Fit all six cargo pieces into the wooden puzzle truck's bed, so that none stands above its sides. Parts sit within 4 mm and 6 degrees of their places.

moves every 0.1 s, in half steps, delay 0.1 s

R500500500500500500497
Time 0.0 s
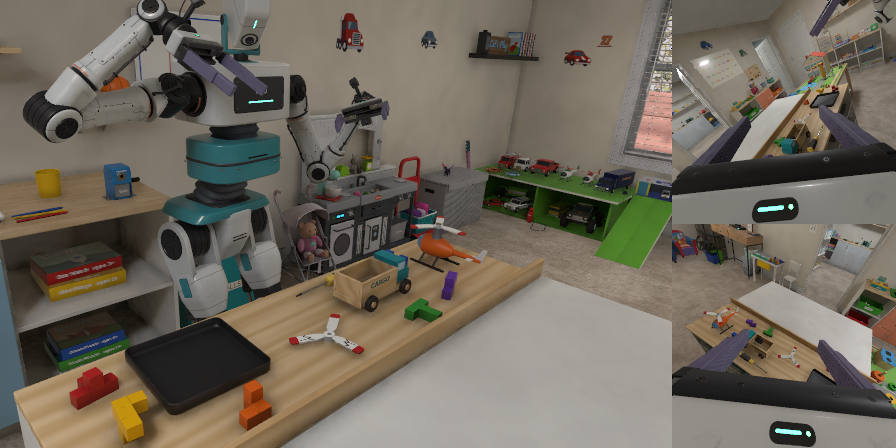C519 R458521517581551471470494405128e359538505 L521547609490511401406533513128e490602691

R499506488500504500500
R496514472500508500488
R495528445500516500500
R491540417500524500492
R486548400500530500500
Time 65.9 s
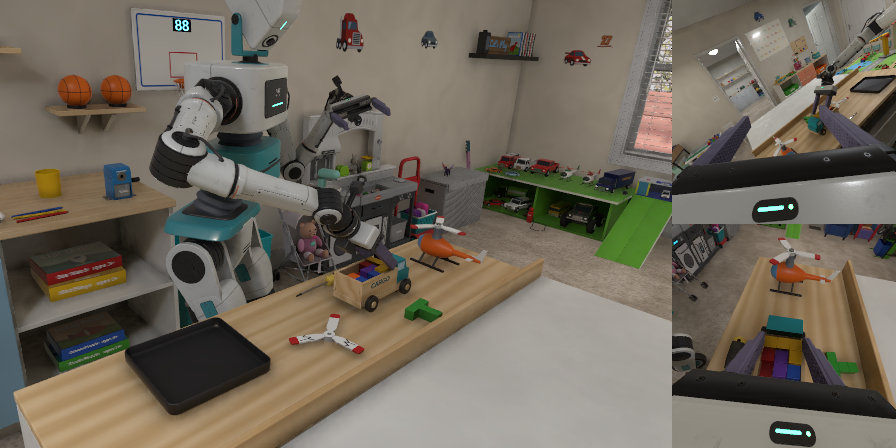C519 R536617526551566555574500432080e434548467 L527547628532511406410533473128e465602689

hold
hold
hold
R500484500
R502470496500500500492
R514462477500498498500
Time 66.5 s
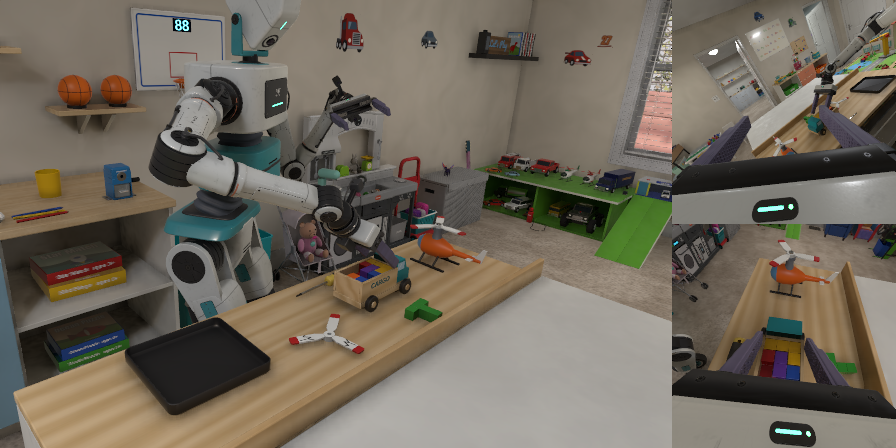C519 R536615526551566555574500432078e434547466 L527547627532511406410533473128e465602689

R528464454502496498482
R544482432504494496500
R553504416504492496494e539526509
R558516409504492496500e557532515
R556520412504492494500e565532520
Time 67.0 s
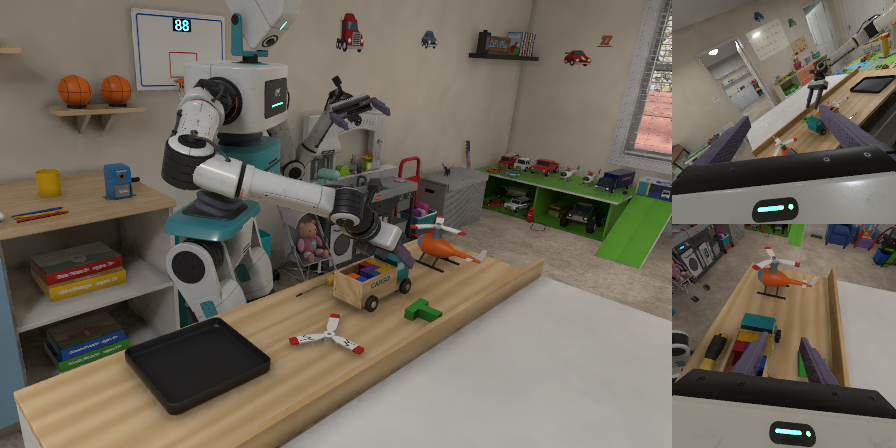C519 R548611507549563561578501437059e442551468 L527547628532511406410533473128e465602690

R539544439504494496500e556538525
R521570466502498498500
R507568485
R503546494
R500524498
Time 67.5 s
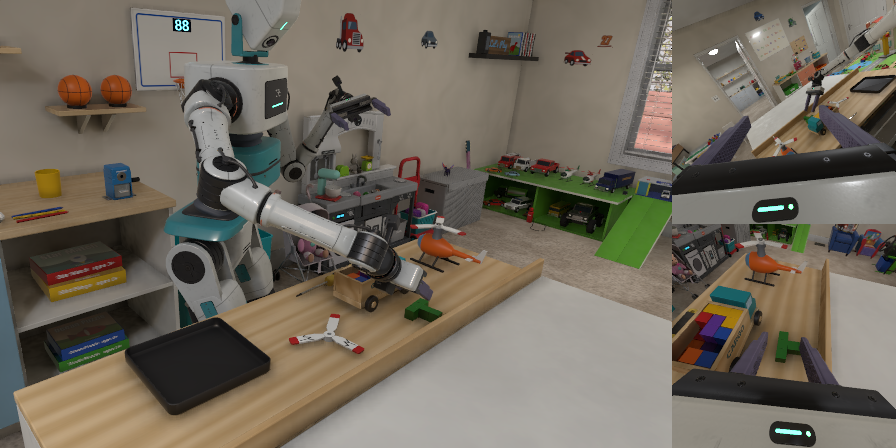C519 R553624498548560564580501440059e452559474 L527547627532511406410533473128e465602690

hold
hold
hold
R498512500498500500475
R498522502498502500500
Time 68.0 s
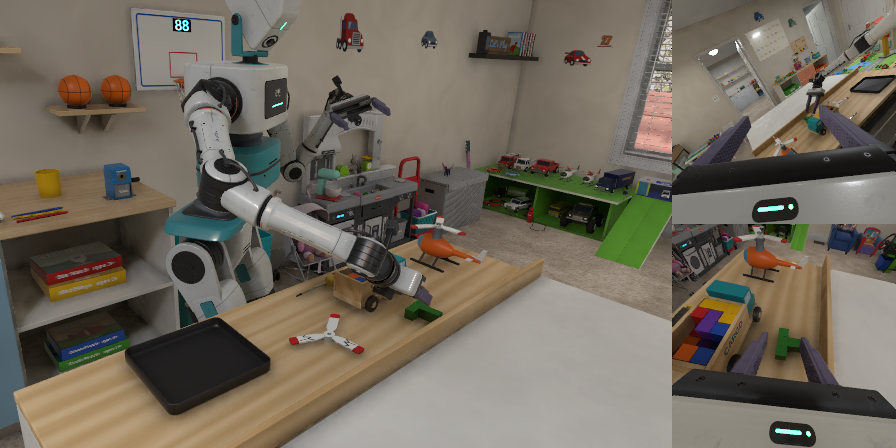C519 R553626498548560563579500439059e452560474 L527547628532511406410533473128e465602690

R500524502
R502520500
R500520500
R500518500
R500510500
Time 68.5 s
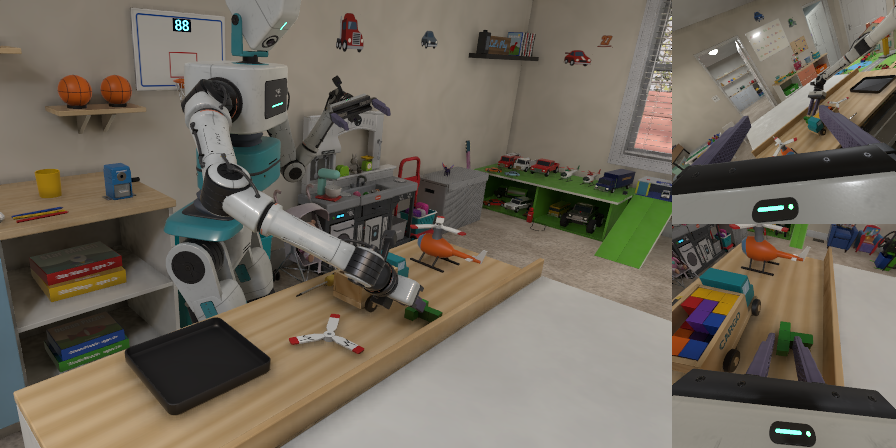C519 R553632498549561563579500439034e453563476 L527547628532511406410533473128e465602690

hold
hold
hold
R500500500500500500466
hold
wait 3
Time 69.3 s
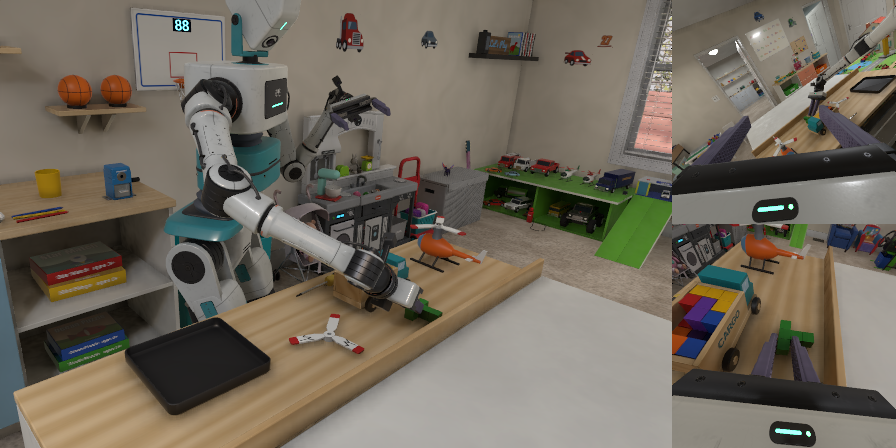C519 R553632498549561563579500438022e453563476 L527547628532511406410533473128e465602690

hold
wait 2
R500482500
R496458500
R486428505
R469410511500502500500
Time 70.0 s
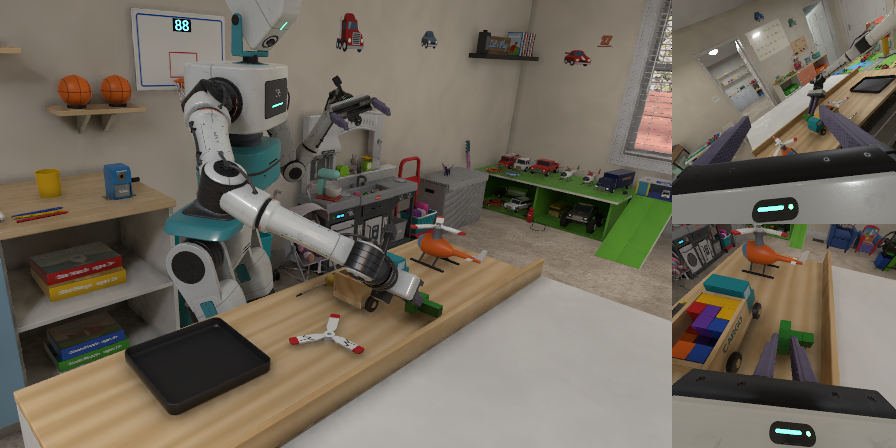C519 R552624499549561562579500438022e449559473 L528547627532511406410533473128e465602690

R444410521500504500500
R423424532502504498500
R404450540502504498500
R394472545502504500500
R392482545502504500500
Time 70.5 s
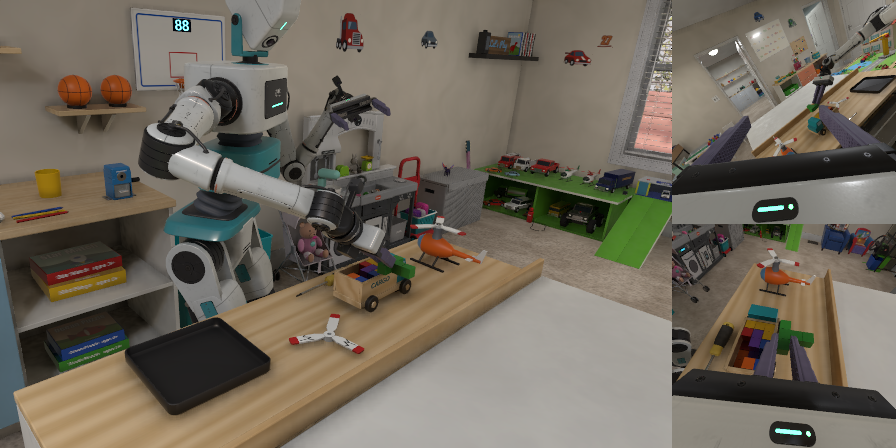C519 R533607506553561559575498434022e429544466 L527547627532511406410533473128e465602690

R402490542502504500500
R433508528
R467524513502500502500
R490522503
hold
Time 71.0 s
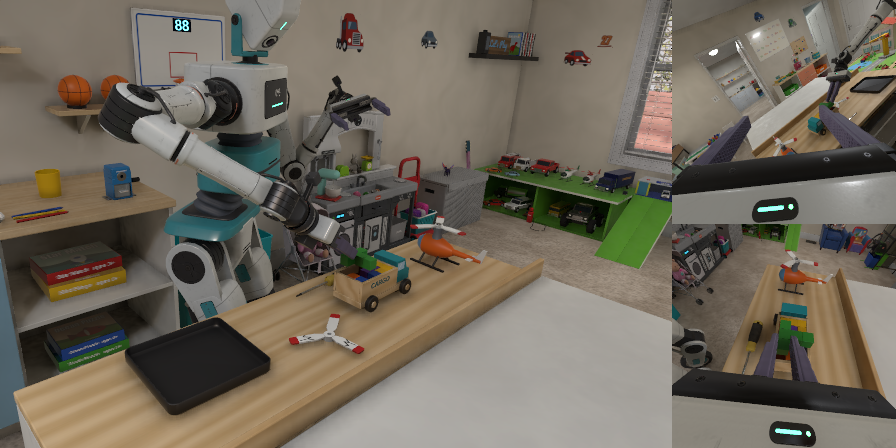C519 R515609513554561558574500432022e415529466 L528547627532511406410533473128e465602690

hold
hold
R502510500
R502518502500500498500
R500520502
R500516500
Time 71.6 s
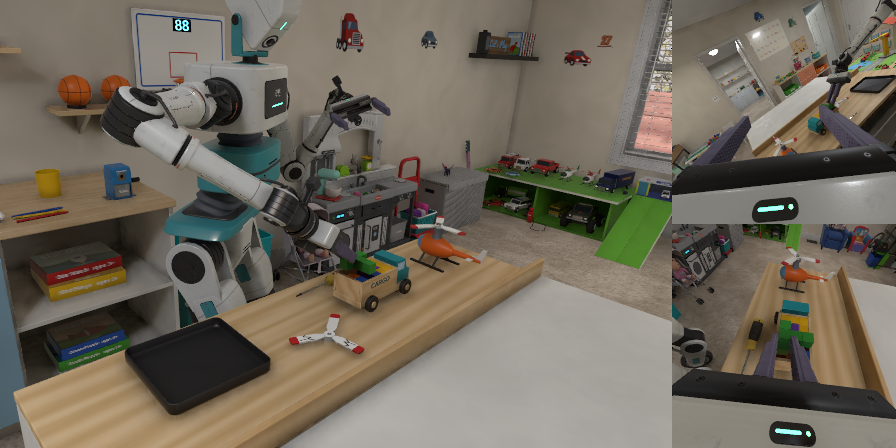C519 R515612513554560558574499432022e416530466 L527547627532511406410533473128e465602690

R500512500
R500510500
hold
hold
hold
